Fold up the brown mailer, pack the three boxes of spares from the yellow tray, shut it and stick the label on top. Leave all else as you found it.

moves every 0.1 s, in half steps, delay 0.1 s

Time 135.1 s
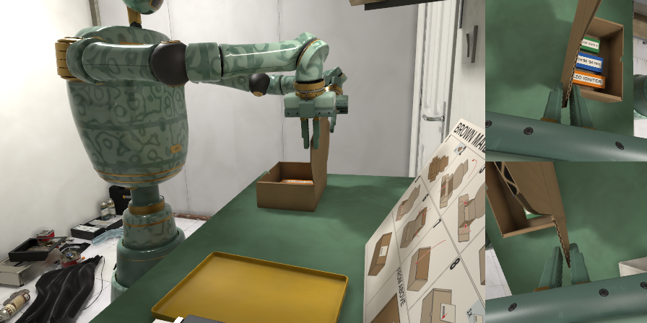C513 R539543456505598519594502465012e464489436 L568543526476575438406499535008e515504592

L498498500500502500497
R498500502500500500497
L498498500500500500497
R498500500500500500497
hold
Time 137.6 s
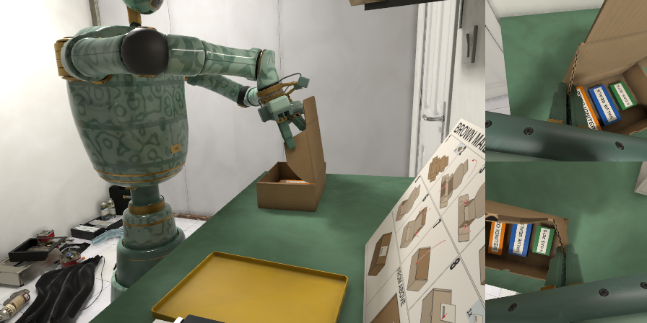C513 R527545467532595496506493400002e454484422 L552545526558564449430507429002e500518623

R494504513501516492500 L489502493495482495500
R494504513501516492500 L491504493495484495500
R495504511501516492500 L491504493495484495500
R496504514501516492500 L491502495495484495500
R496504514501516492500 L489504493495484495500
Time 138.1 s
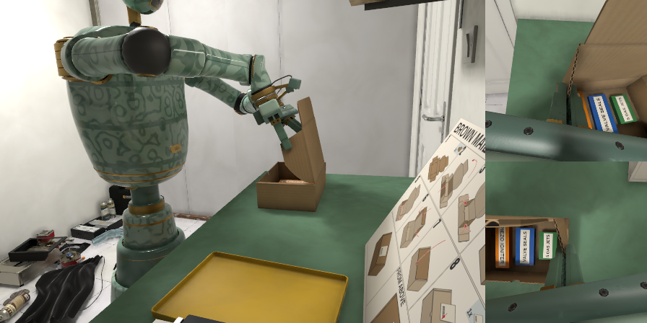C513 R526546469538592491489495401002e455484422 L550546525569559457444506418002e497525619

R497504512501516492500 L491504493493484495500
R497504512503516492500 L491504493493484495500
R497504512503516492500 L491502493493484495500
R496504514503516492500 L491504493493484495500
R496506514501516492500 L491504493493484495500
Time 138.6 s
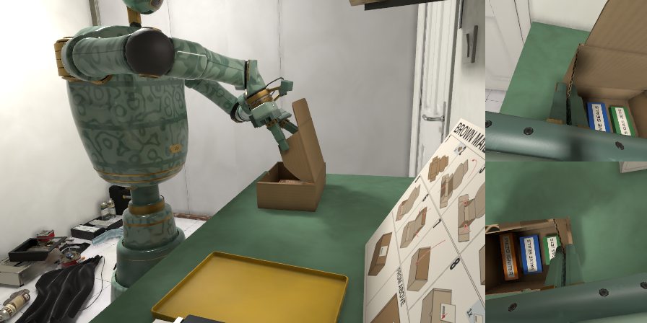C513 R525547472543589485471498404002e456484424 L548547524578552466458502409002e493533613

R499506512503514492500 L491504493493484495500
R499504512503514492500 L491504493492484497500
R499504512503516492500 L491504491492484497500
R497508512501514490500 L491506493493486493500
R489516511496508481500 L486514498490492485500e484512502
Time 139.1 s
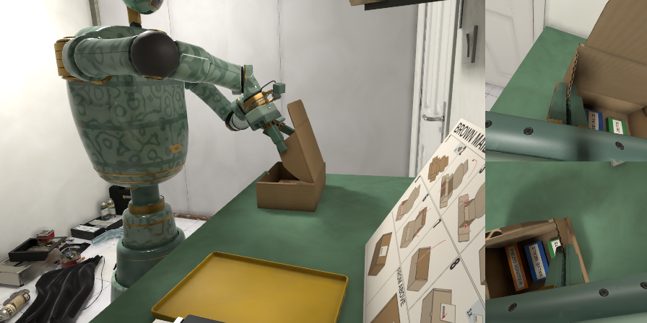C513 R524548474547586480456503410002e457486426 L546548522585546476474497404003e488541606

R480524512489502472500 L482522502489498474500
R478530511486498468500e500530504 L477526505488502468500
R478532511486498468500 L477528505488502466500
R481534510486498468500 L481530506488502466500
R483532508488498470500 L483530504490502468500
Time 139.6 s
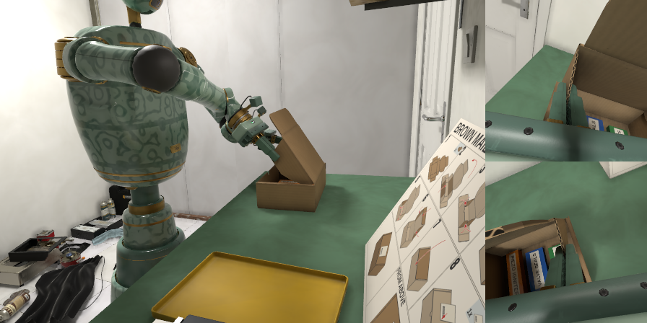C513 R519555476569566471456507410003e457495427 L541554524595518473474493404003e481544611

R489520507492498483500 L488520500494502481500
R497508506 L494510497499502494500
R501502504498498500500
hold
hold
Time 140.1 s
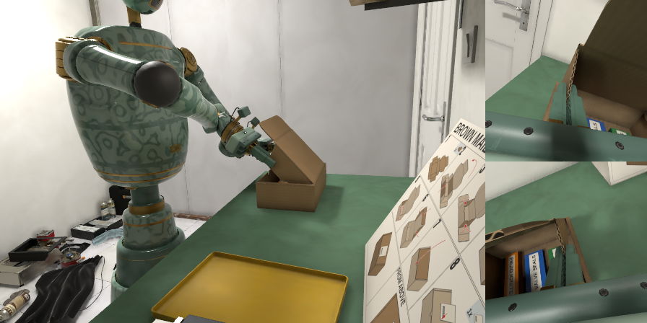C513 R517557477575559470457508410003e456499428 L540557524596508473473492404003e479545611

R492496503498496502520
R481488504498494504500
R469474504495488507500e494472483
R462462501492482513521
R471464492491476521500
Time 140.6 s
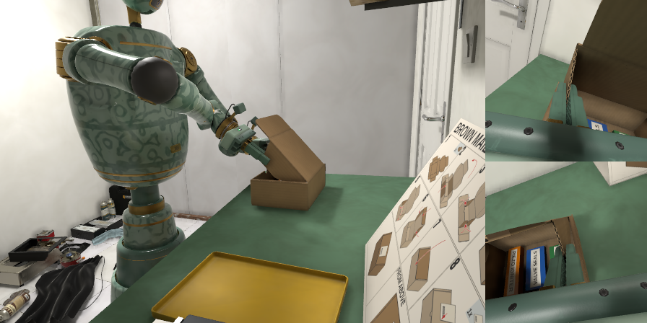C513 R511553477574562473464503407005e455495425 L539556524595508470471491405004e480544612

R484472482491472525521 L503508504506496499505
R491476477491472525500 L505508505506496501505
R493476477491472525500 L504506502502498502500
R496468481491470523500
R496460485491468521505
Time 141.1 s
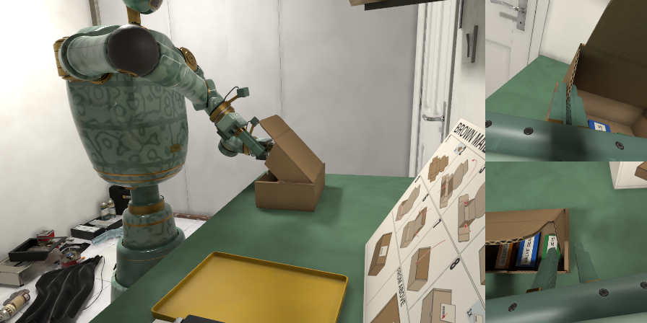C513 R508546472564575485490489401026e448481416 L539557524595508471471492404003e479544612

R495442491492466517500
R494426499493464511504
R495416505495464509500e464436481
R499416510495464507503
R509428521495462507500
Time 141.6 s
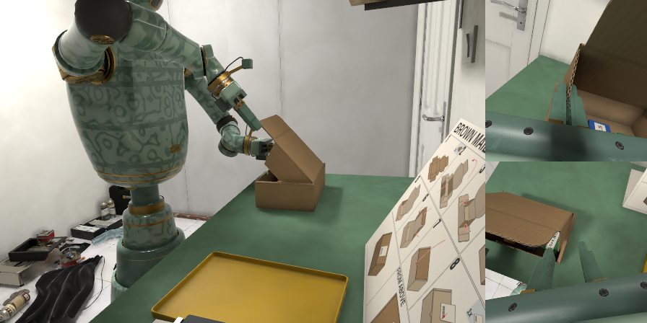C513 R507527471558582500523483404038e439466411 L539557524595508471471493404003e480545612

R520444537495462507504
R534468553495462507500
R544486566495462507504
R549498573495462507500
R551500575495462505503
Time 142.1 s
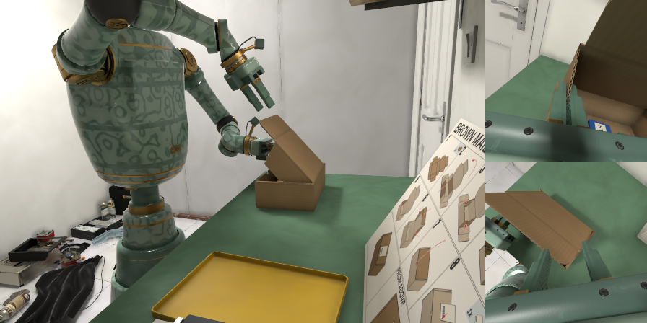C513 R516520486549586515556482419046e447462418 L539557524595508471472493404003e480545612

R553502575495462505500
R553502577495464505504
R551504575495464505500
R549508575493462507503
R546520570493462505500
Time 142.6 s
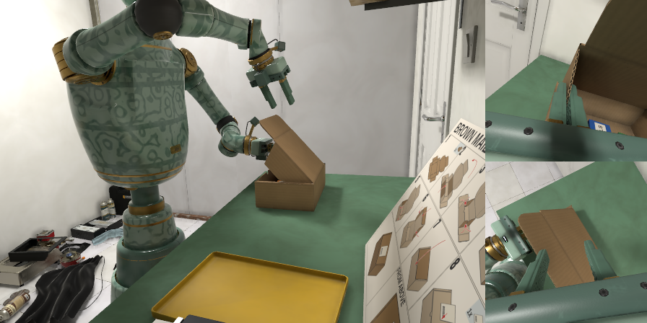C513 R529521506535590526582484444056e463467436 L539557524595508471472493404003e480545612

R542532566495464505500
R532536552495470505500
R521534539498478504500
R509522521498488500500
R503508506498496498503
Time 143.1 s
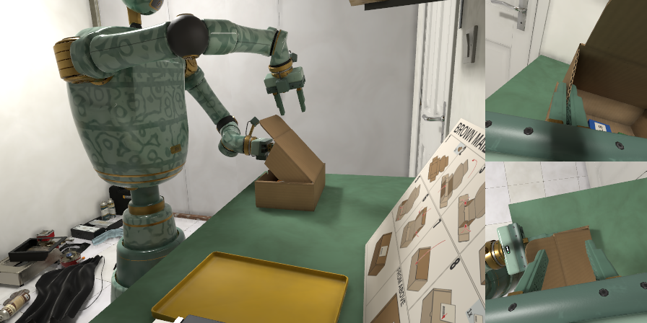C513 R536528519524592531593487466056e471475451 L539557524595508471471493404003e480545612

hold
L502504502
hold
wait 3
R502500498
hold
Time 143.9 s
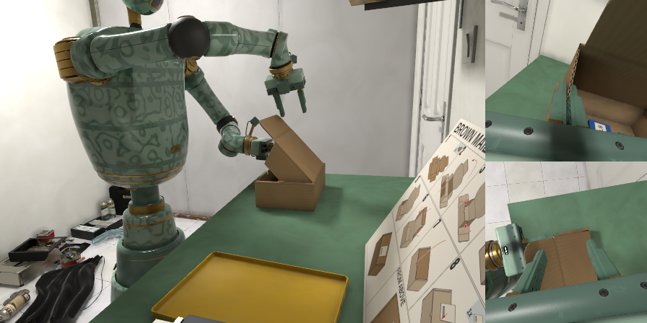C513 R537528519525592531593486467059e471475451 L539557524595508471471493404003e480545612

R500500500
hold
hold
R482512502 L502504502502498500490
R465524504500498500500 Le502494498
R463532505
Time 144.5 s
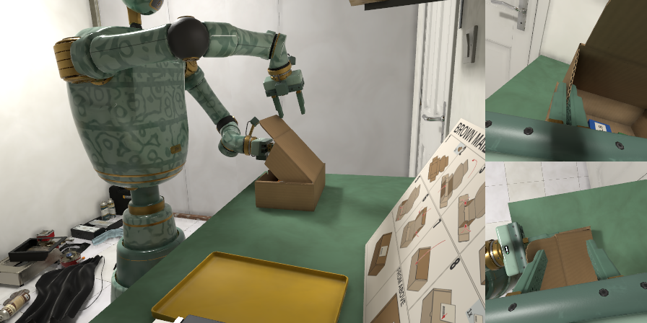C513 R533531519525592531593486467058e470476448 L539557524595507471471493404002e480545612

R469538508
R477544507
R485548504
R494546499
R500542498
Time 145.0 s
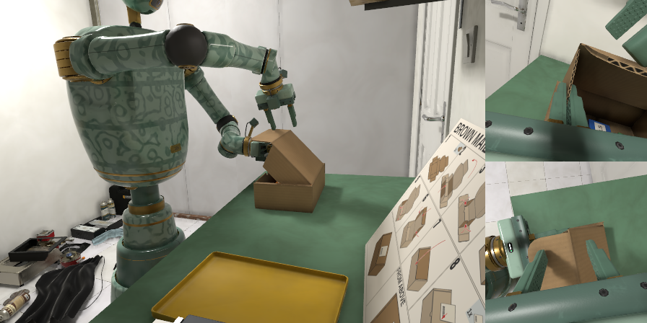C513 R529540520525591532593486467058e470481447 L539557524595507471471493404002e480544612

R504536497
R505526495
R498508498
R492492501e500484498 L504498500500498502516
R492490503 L492496499501496504500
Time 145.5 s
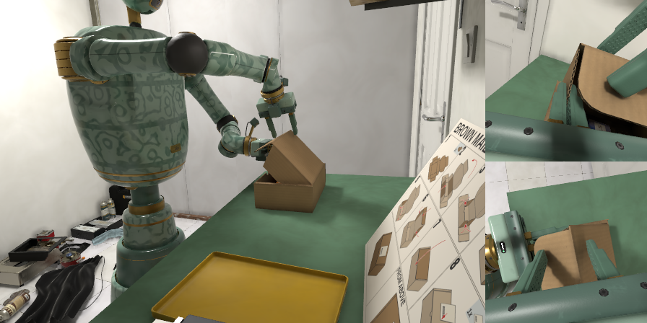C513 R529544520525592532593486467059e470483447 L539557524595508471472493404007e480544611

L478494499501496504510
L454494516501500508500
R500500500500500500500 L439494535499506512497e478492548
L462498550498514518500
R502500500 L497502552499520524496
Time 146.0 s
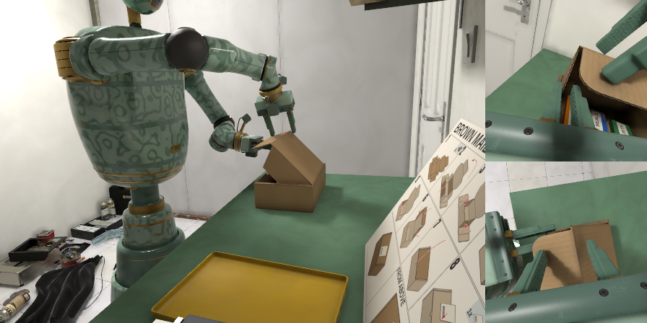C513 R528543520524592532593487467059e470482447 L529556530593517468469490405014e476543620

L525504545498522528500
L532504532498522528500
L540502517500522528500
L546502504500524528496
L552502490498524530500
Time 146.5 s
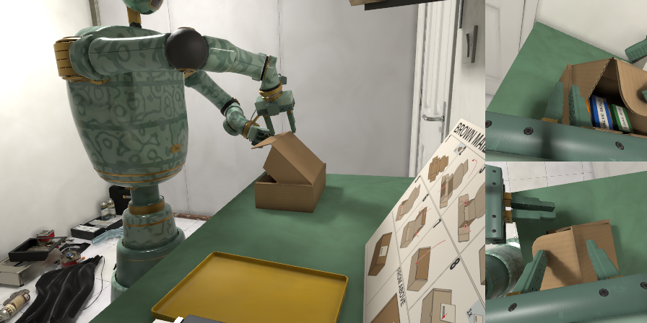C513 R528543520524592531594487467059e470482447 L538557537577539450454479413002e485524635

L554504485498524530495
L553502478498524530500e550444490
L550502472498524530500e555444481
L548502468498524528500e556444471
L545502465500522528500
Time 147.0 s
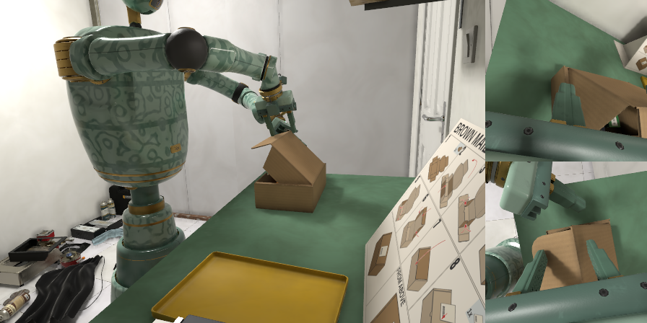C513 R528543520524592531594487467059e470482447 L552558531552555435445464425000e498510632

L538500467501520526500
L530500470499518524500
L530502473499516520500
L534506472500514518500
L533508466500514518500
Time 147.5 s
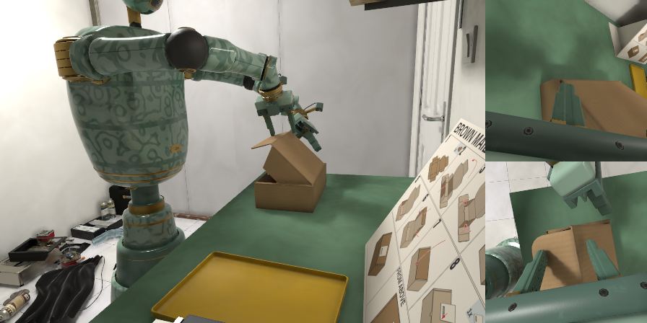C513 R528543520524592531594487467059e470482447 L562558523530563428442452434000e510497619

L527512461500514518500
L521530446498512514500
L518550434
L508542451500502502500
L502516480
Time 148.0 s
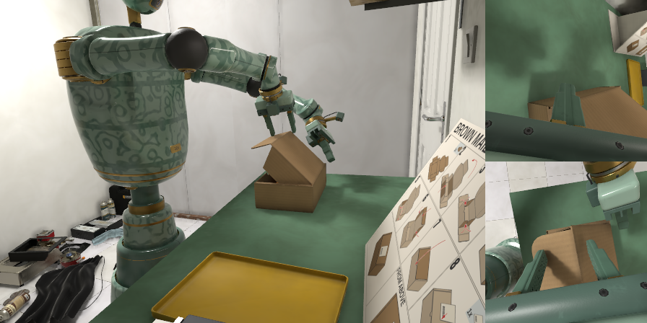C513 R528543520524592532594487467059e470482447 L568566509517565426442445440000e513507602

hold
hold
hold
hold
L494512499500502500500
R500502500 L490522499500506500500
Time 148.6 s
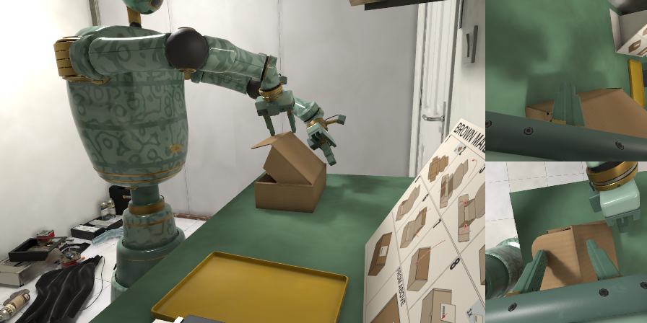C513 R528543520524592531594487467059e470482447 L568566509517565426442446439000e513508601

R498514502500502500500 L490520501
R498526502500506500500 L492510503
R500532500498504498500 L494502501
R504530499499502496500 L496502501
R510528497499500494500
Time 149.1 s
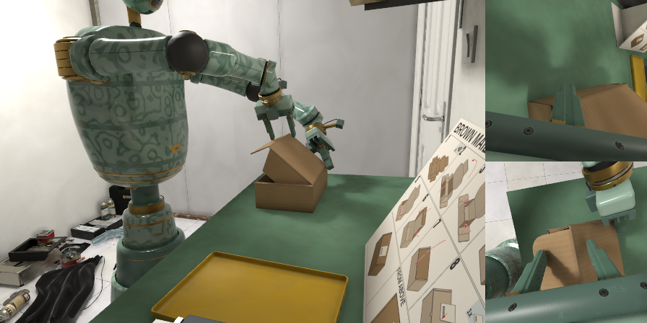C513 R528548521525592530593486465059e470485447 L566570509516565425441446441000e512510601

R513524496497500494496
R511524495495502491500
R506524497494502485494
R502528498491500479500
R498530500489500472497
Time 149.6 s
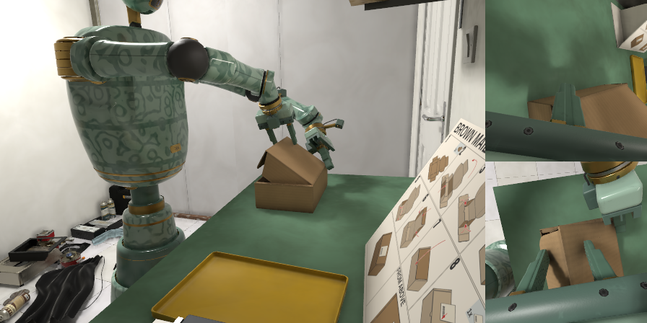C513 R530554520533590527591477465051e470488448 L566570509516564425440446441000e512510601

R496530501490500470500
R492530501489500472500
R494530501491500479500
R494528501495500489513
R488514500503500508500
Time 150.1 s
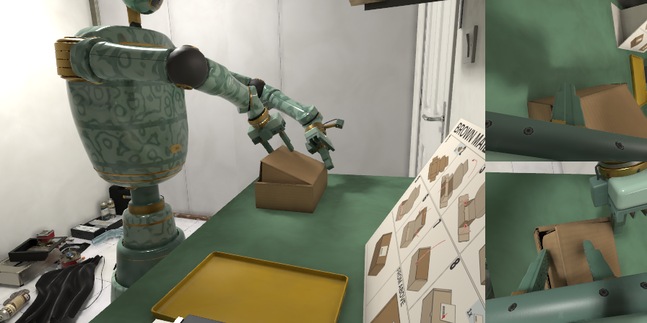C513 R528562521552583520583455468050e469493447 L566569509516564425440446441000e512510601

R484504502509500525516
R481500504514500534500
R483502506514500534500
R489504505509500521500e503494504
R496502503503500508500
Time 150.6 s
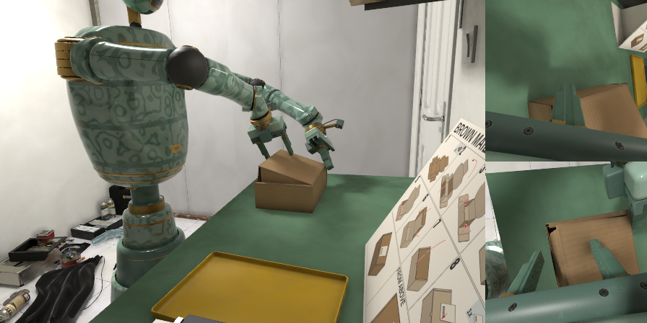C513 R524563521533590528591478465069e469491447 L566570509515565425441446441000e512510601

hold
hold
R496514501501500504500
R494528499503502506500
R496530500503502508500
